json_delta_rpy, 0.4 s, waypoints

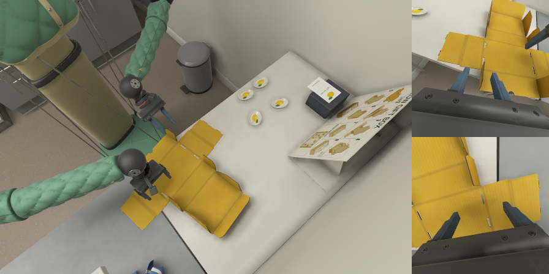R 609 -153 63, 19 -2 -98, -9 -100 0, 98. L 480 63 82, 74 -7 -67, -9 -100 0, 48. Base. Camera 961 -180 967, -32 30 -90, 81 58 -10

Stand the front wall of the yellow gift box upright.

{"right": {"position": {"x": 1.5, "y": -1.1, "z": -34.8}, "rotation": {"roll": -0.2, "pitch": -0.8, "yaw": 0.0}, "grip": 0.92}, "left": {"position": {"x": 0.6, "y": 0.7, "z": -27.8}, "rotation": {"roll": -1.2, "pitch": -13.9, "yaw": 0.2}, "grip": 0.40}}
